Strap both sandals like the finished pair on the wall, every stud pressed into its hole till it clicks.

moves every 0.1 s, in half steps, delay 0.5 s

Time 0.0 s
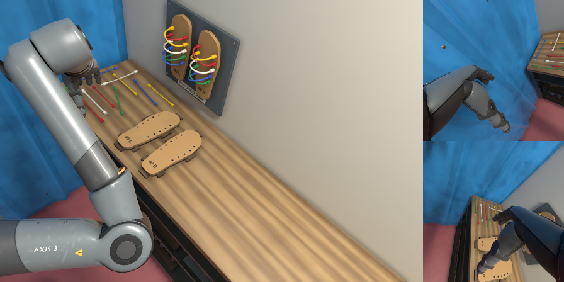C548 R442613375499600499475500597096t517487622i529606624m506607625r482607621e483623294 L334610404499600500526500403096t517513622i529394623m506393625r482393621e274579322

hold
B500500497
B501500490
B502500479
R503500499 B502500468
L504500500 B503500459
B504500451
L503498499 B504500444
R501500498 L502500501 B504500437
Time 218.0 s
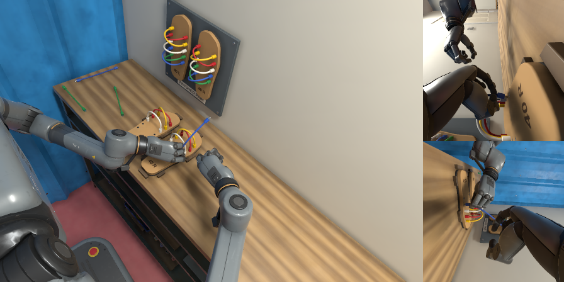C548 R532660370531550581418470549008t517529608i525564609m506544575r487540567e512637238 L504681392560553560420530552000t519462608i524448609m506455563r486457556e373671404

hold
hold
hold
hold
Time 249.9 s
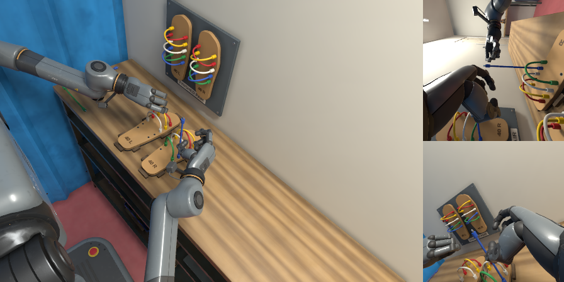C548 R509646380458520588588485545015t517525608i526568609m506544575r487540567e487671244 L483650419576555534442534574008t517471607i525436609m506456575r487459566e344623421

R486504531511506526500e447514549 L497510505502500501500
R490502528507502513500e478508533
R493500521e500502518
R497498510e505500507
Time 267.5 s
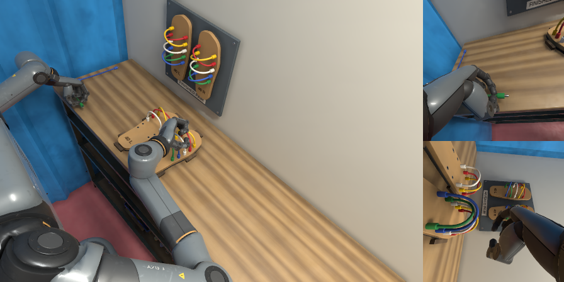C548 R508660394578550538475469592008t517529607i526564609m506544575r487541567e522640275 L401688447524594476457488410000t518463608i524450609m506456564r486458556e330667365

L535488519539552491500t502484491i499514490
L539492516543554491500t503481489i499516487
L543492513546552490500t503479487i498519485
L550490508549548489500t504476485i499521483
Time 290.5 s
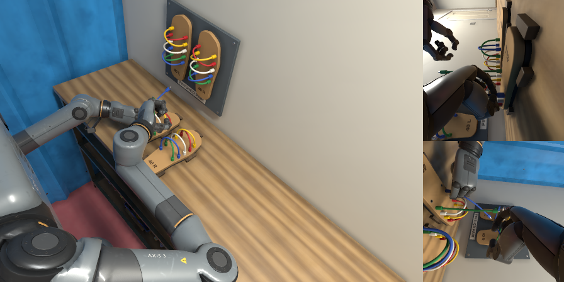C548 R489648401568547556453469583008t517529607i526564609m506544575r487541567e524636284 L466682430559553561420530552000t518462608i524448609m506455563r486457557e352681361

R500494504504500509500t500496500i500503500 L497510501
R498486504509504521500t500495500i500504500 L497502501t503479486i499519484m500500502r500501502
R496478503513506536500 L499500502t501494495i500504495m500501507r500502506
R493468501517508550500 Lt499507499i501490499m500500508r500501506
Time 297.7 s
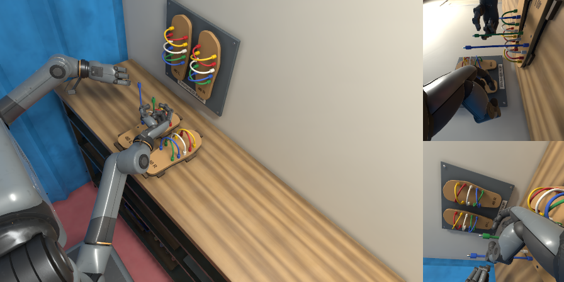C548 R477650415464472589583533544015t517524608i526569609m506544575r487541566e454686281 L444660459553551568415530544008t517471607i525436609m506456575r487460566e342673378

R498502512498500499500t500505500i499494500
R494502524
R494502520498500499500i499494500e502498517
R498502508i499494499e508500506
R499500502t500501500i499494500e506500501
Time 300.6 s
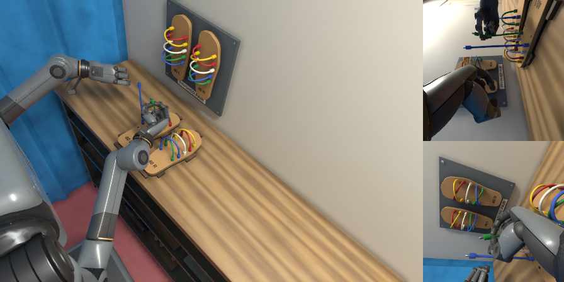C548 R476651419464475590584532543000t518536607i524550608m506544564r487542557e454686284 L444661459553551568415530544008t517471607i525436609m506456575r487460566e342673378

R465510506481500454500e544494507
R465512506480500453500e575488512
R467514507481500451500e596478519
R471518507481498449500t502515492i499486490e581474522
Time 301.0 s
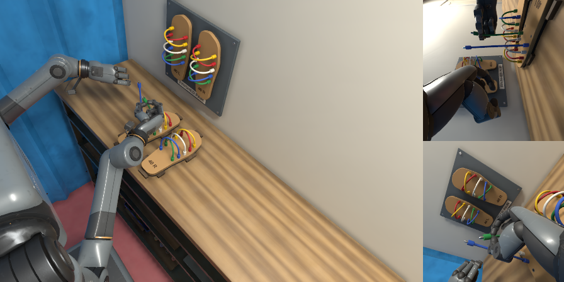C548 R469652420461493592591513539000t518536607i524550608m506545563r486543556e458686285 L444661459553551568415530544008t517471607i525436609m506456575r487460566e342673378

R474520507479498446500t503518491i499484488e555478524
R472520506477498445500t503520488i498482485e541480526
R477522506476496447500t503517491i499485489e535478528
R481522506476494447500t502515493i499486491e534476529
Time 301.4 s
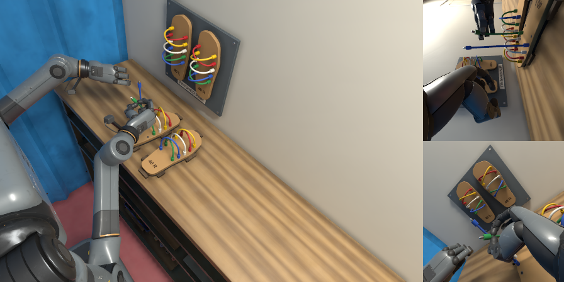C548 R461656422465520591591485539000t518536607i524550608m506545563r486543556e472683288 L444661459553551568415530544008t517471607i525436609m506456575r487460566e342673378

R486522506476494447500t503518491i499484488e533476531
R490524506474494446500t502515493i499486491e531474532
R494524506474494446500i499486490e528472533
R498522508474494446500e528470533
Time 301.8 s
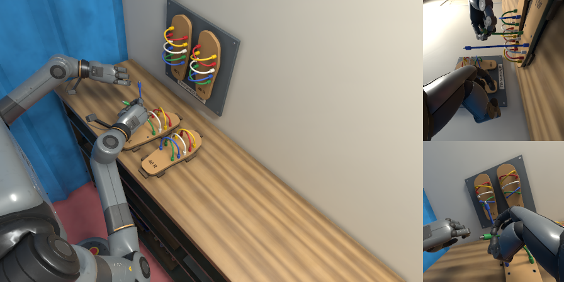C548 R456661423477546586578456545000t518536607i524550608m506545563r486543556e482678293 L444661459553551568415530544008t517471607i525436609m506456575r487460566e342673378

R503520508474492446500e528468533
R505520507475490448500t502514493i499487491e526468532
R508518506474490450500t502516491i499485489e523468530
R511514506476492451500t502515492i499486490e520466531
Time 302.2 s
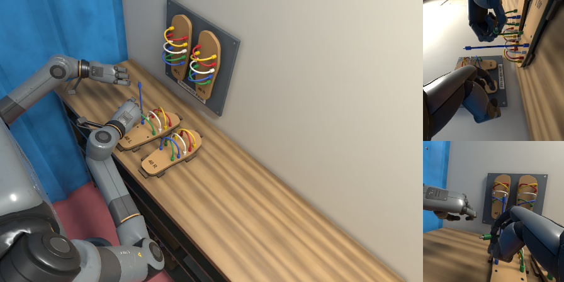C548 R454667424498567574553438557000t518536607i524550608m506545563r486543556e489672300 L444661459553551568415530544008t517471607i525436609m506456575r487460566e342673378

R511512506475490453500t502515493e518466530
R512514507476490456500t502514494i499487492e519466528
R514510507478490457500
R515508506479490459500i499487491
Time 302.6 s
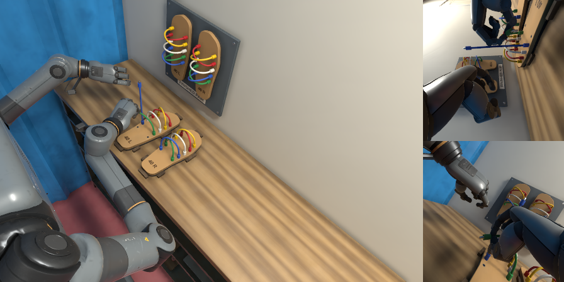C548 R455672425523576561523434572000t518536607i524550608m506545563r486543556e494665307 L444661459553551568415530544008t517471607i525436609m506456575r487460566e342673378

R513506505479490462500t502514493
R513506505480490465500
R513504505483490468500
R512504504484492474500
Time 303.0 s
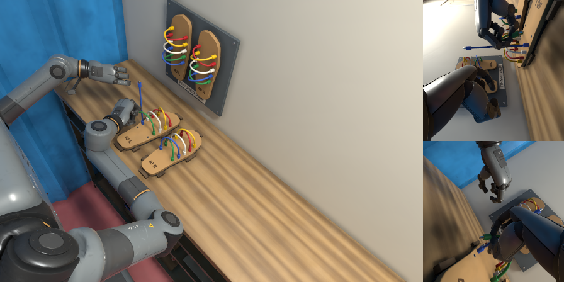C548 R458675426546573550495445584000t518536607i524550608m506545563r486543556e498658314 L444661459553551568415530544008t517471607i525436609m506456575r487460566e342673378

R507502504491496484500
hold
hold
hold
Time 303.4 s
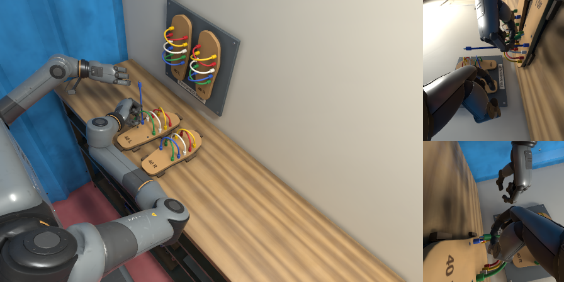C548 R462677427562564544475463589000t518536607i524549608m506545563r486543556e500652318 L444660459553551568415530544008t517471607i525436609m506456575r487460566e342673378

hold
hold
hold
R499502502503500495500e500494504
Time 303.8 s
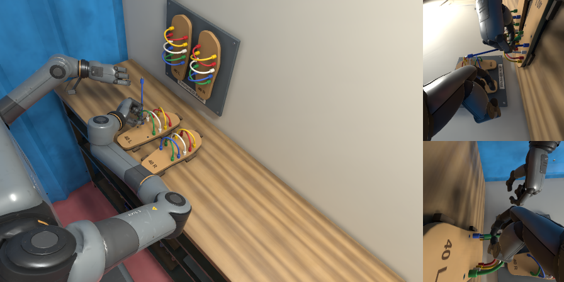C548 R464677428568560542469471591000t518536607i524549608m506545563r486543556e501650319 L444661459553551568415530544008t517471607i525436609m506456575r487460566e342673378

R500504504506500489500
R499508506507500486500t502515492i499486490
R501514507508500484500
R500514504t502514493i499487491
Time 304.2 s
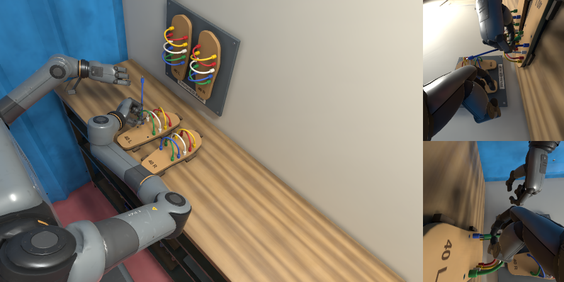C548 R464677428568560543469471591000t518536607i524549608m506545563r486543556e501650319 L444661459553551568415530544008t517471607i525436609m506456575r487460566e342673378

R499514502502500496500t502517492i499485489
R502512501
R503510499t502514493i499487491
R501510498
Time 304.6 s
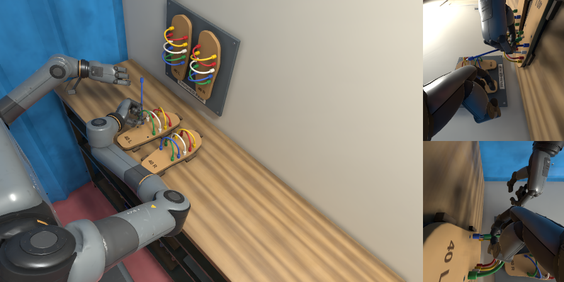C548 R464678429572552545466470589000t518536607i524549608m506545563r486543556e499650321 L444661459553551568415530544008t517471607i525436609m506456575r487460566e342673378

R502510501
R502508501
R501508498t502515492i499486490
R498506495498500504500t503518491i499484488
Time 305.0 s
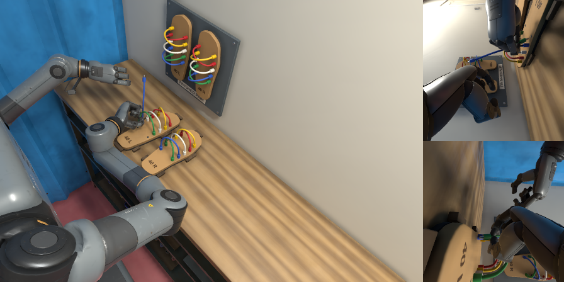C548 R464680429574549546466469589000t518536607i524550608m506545563r486543556e498651321 L444661459553551568415530544008t517471607i525436609m506456575r487460566e342673378

R495506488495500504500t503521488i498481485
R493508483494500506500t504523486i499479483
R493510483496500507500t504525484i498477480
Rt505527482i498476478
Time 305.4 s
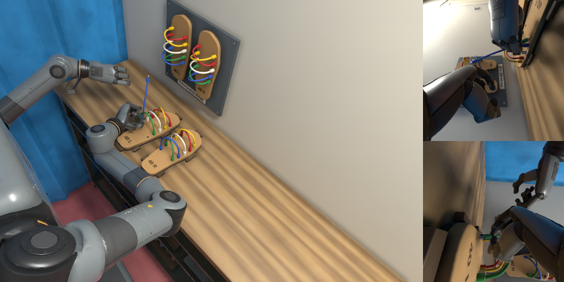C548 R464682429574549546466469589000t518536607i524550608m506545563r486543556e498652320 L444660459553551568415530544008t517471607i525436609m506456575r487460566e342673378

hold
hold
hold
R497504496
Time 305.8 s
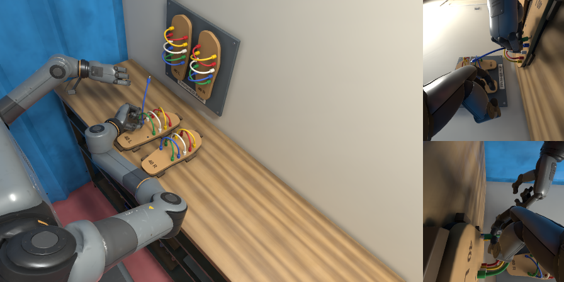C548 R463682427572553545467470589000t518537607i524550608m506545563r486543556e499652319 L444660459553551568415530544008t517471607i525436609m506456575r487460566e342673378

hold
R499506497
R501508498
R502512496
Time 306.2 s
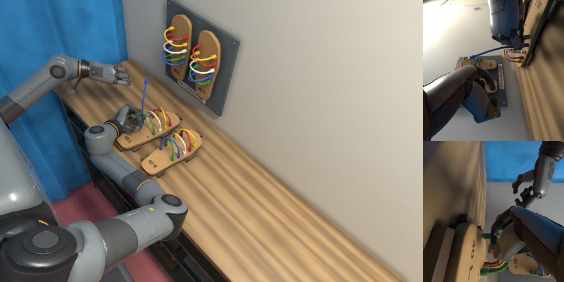C548 R462683426572554545467469589000t518537607i524550608m506545563r486543556e499653319 L444661459553551568415530544008t517471607i525436609m506456575r487460566e342673378

R501516494e503498499
R500518496
hold
R502512496
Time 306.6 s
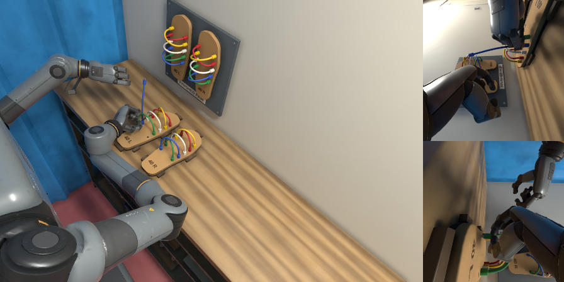C548 R462683426572554545467469589000t518537607i524550608m506545563r486543556e499653318 L444661459553551568415530544008t517471607i525436609m506456575r487460566e342673378

hold
hold
hold
hold
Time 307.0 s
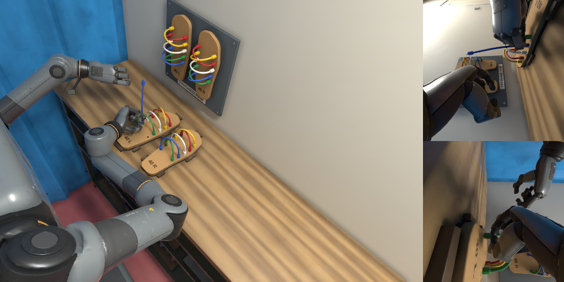C548 R462684426572553545467469589000t518537606i524550608m506545563r486543556e499652319 L444660459553551568415530544008t517471607i525436609m506456575r487460566e342673378

hold
hold
hold
hold
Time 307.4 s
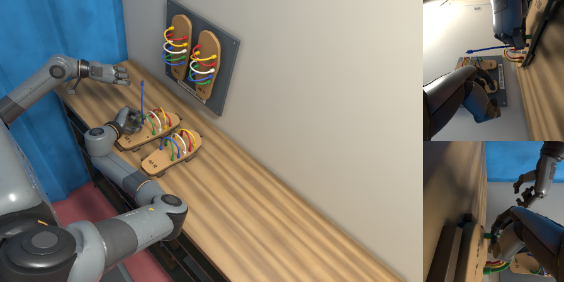C548 R462684426572554545467469589000t518537606i524550608m506545563r486543556e499652318 L444660459553551568415530544008t517471607i525436609m506456575r487460566e342673378

hold
hold
hold
hold
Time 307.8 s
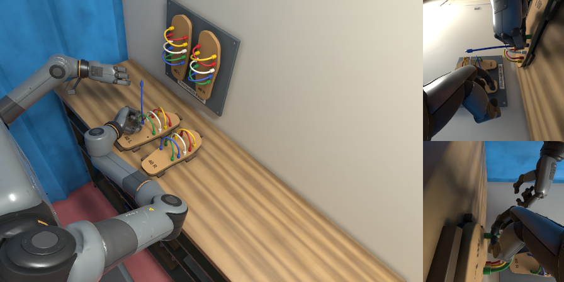C548 R462684426572554545467469589000t518537606i524550608m506545563r486543556e499652318 L444660459553551568415530544008t517471607i525436609m506456575r487460566e342673378

hold
hold
hold
R502504496t505526483i498476479 Lt500504500i500496500
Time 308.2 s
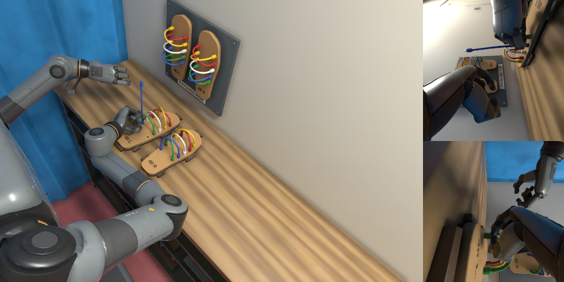C548 R462684426572554545467469589000t518537606i524550608m506545563r486543556e499652318 L444660459553551568415530544008t517471607i525436609m506456575r487460566e342673378

R502500496t503518489i499484487m500499503r500499503
R504500497498500499500t500503498i500501497m500500506r500497506 Lt500504500
Rt499493501i501513500m500498509r500499506
R501500498t500491501i501514501m500500506r500499506 Le474478511
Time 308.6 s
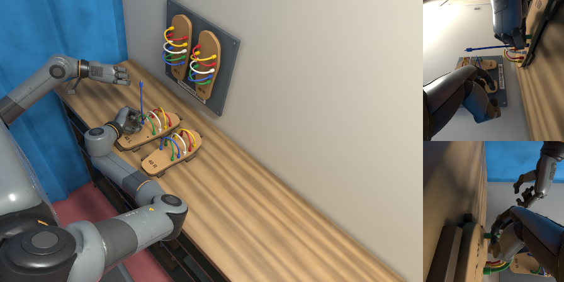C548 R462684426572554545467469589000t518537606i524550608m506545563r486543556e499652318 L444660459553551568415530544008t517471607i525436609m506456575r487460566e342673378

Rt501490503i501513502m500500506r500500505 Le445450527
Rt500496501i500505501m500501505 L499500502e437432534
Ri500500501m500500505r500500502 Le441426534
Rt500501500i500498500 Le448422534
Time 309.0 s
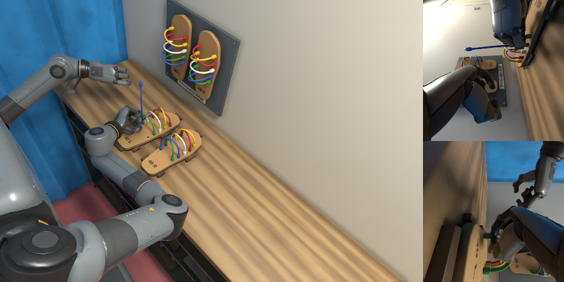C548 R463684425572554544467470590000t517537606i524552607m506544567r487541560e499652318 L444661459553551568415530544014t517475607i526432609m506456575r487460566e342673378

Ri500498500 L500502500e455420533
Le464420533
Rm500501501 Le472422531
L499500502e482430526
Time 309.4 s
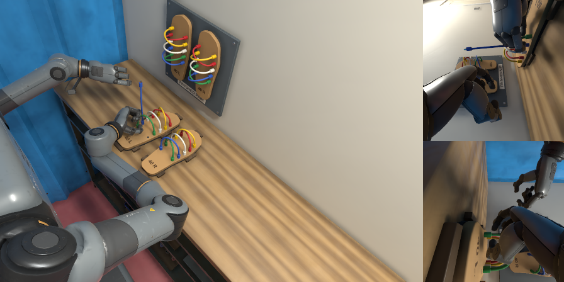C548 R462684425572554544467470590010t517528608i526566609m506544574r487540566e499652318 L444660459553551568415530544015t517475607i526432609m506456575r487460566e330659385

Le489440521
Le493454517
Rm500501500 Le496466512
L500500500500498500500e498478508
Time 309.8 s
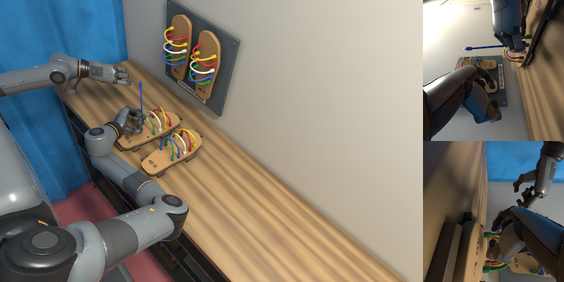C548 R462684425572554544467470590008t517529608i525564609m506543576r487540566e499652318 L444660459553551568416530544015t517475607i526432609m506456575r487460566e322642393

Le499484506
hold
L499500502
Le502498501
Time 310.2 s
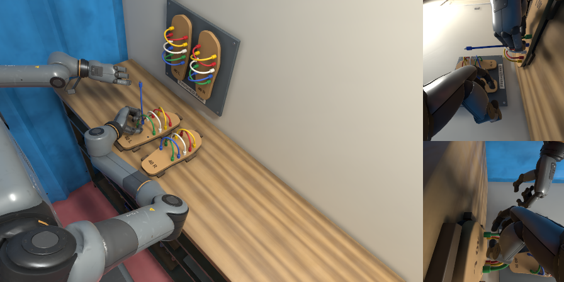C548 R462684425572554544467470590008t517529608i525564609m506544576r487540566e499652318 L444661459554551567416530544015t517475607i526432609m506456575r487460566e320631396

L504504502496498498500e504502505
L510510503488494493500
R498500499m500499500 L517522507474488489500
R491498495m500499500 L526532511457482482500
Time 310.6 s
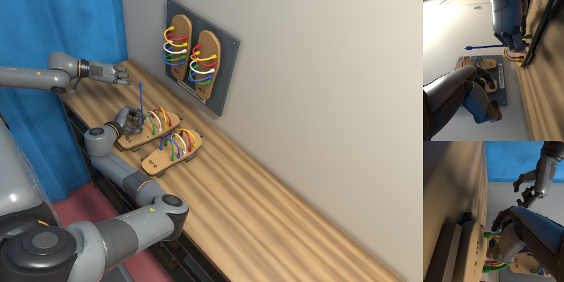C548 R462684425572554544467470590008t517529608i525564609m506544575r487540566e499652318 L444660459553551568415530544015t517475607i526432609m506456575r487460566e320629397

R481494485 L531538510446478478500
R467488473 L532538508443476475500
R469474456 L531536505442476474500
R488460437501502498500e519498481 L531532501441476471500
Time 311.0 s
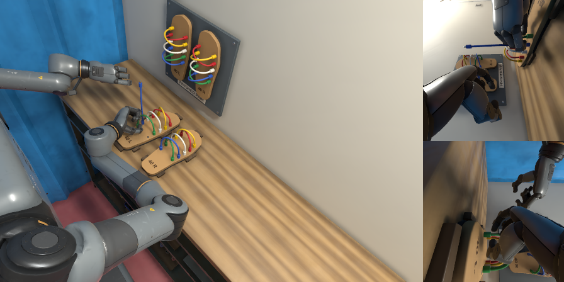C548 R462684425572554544467470590008t517529608i525564609m506544575r487540566e499652318 L445662460553554566415536539015t517475607i526432609m506456575r487460566e322634398

R521452425501506498500e539490464 L530528500442476469500
R553446422501506498500e554484445 L526524498442478469500
R579446427501506498500e562476429 L523516494443478467500
R595452440501508498500e563466420 L519510490444478466500
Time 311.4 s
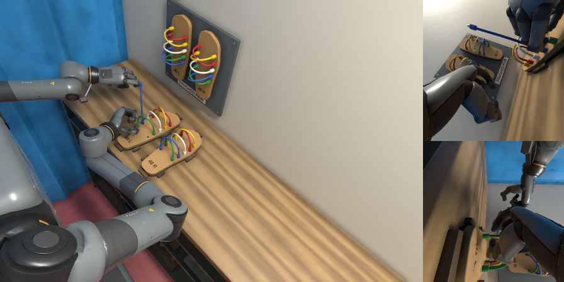C548 R457682421572554544467470590008t517529608i525564609m506543575r487540566e499654317 L452671462554568550420560505015t517475607i526432609m506456575r487460566e332655394

R607460455502508496500e557458417 L516506486442480465500
R616468469500506496500e551454416 L515502485442482465500
R619474481499506497500e541452422 L512496481443482463500
R616480494501506498500e528456434 L508488477444482464500e548524439
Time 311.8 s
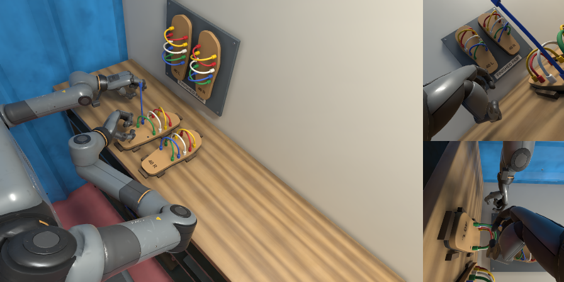C548 R464671405573553543469470590008t517529608i525564609m506543575r487540566e510650305 L458677461564572527438569462015t517475607i526432609m506456575r487460566e345673383

R598486500e519464451 L505482473444484464500e526510450
R569494502501504498500e510476469 L502476470444486461500e515506454
R539496503 L498466465443486458500e513504450
R515498501 L495458459443486458500e511502445
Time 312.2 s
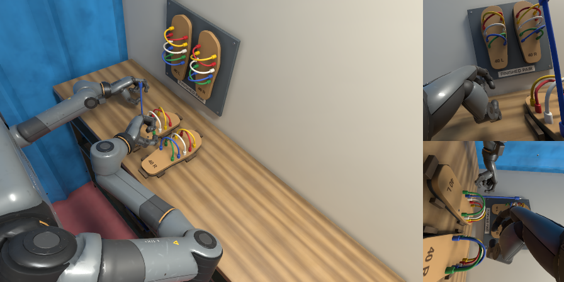C548 R488663396576551540473470591008t517529608i525564609m506543575r487540566e522640287 L462678457580560507465556425015t517475607i526432609m506456575r487460566e359683368

L493448453445488459500e510500442
R500500500 L490440447445490459500e511496440
L488434446445490459500e509492439
L488430446445490462500e507490445
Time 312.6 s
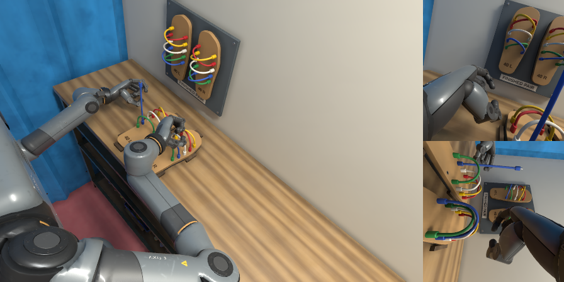C548 R507660396578550537476470592008t517529608i525563609m506543575r487540566e524635279 L464672451594534497487526404015t517475607i526432609m506456575r487460566e364685357

L496438452456494468500e511492458
L511456467471496478500e517496477
L520476483484498487500e516500495
L522492493494500494500e510504507
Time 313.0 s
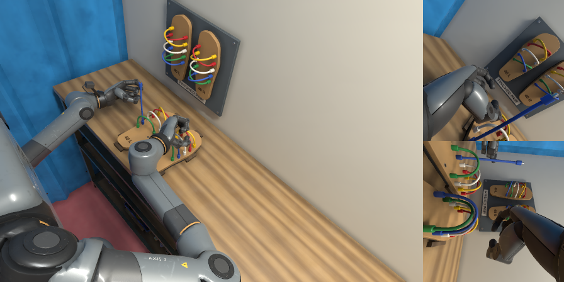C548 R508660396578550537476469592008t517529608i525563609m506543575r487540566e524635279 L462659440600502498498485401015t517475607i526432609m506456575r487460566e367684343

L516500499e503504511
Le499502506
hold
hold
